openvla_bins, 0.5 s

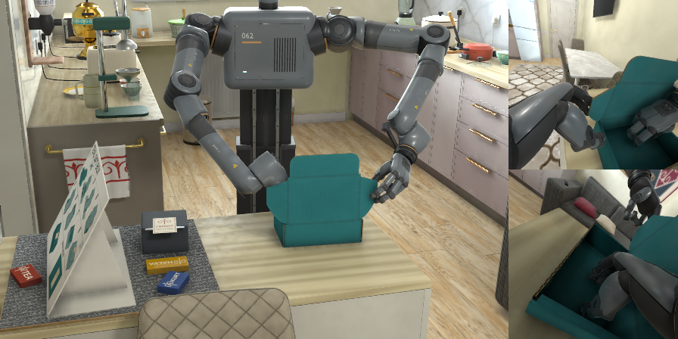R 136 169 1843, 0 94 34, 99 -3 10, 45, tips 16 15 124, 26 77 125, 6 77 125, -13 40 67. L 323 62 1816, -73 68 11, -16 -32 93, 46, tips 17 -16 123, 27 -80 125, 6 -78 124, -13 -40 67. Base. Camera 1686, 0 -94 -34

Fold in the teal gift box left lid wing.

128 128 128 128 128 128 119 129 129 127 128 128 128 128 128 128 128 128 128 122 124 140 121 122 126 111 128 128 128 128 131 128 128 128 129 128 128 128 128 128 128
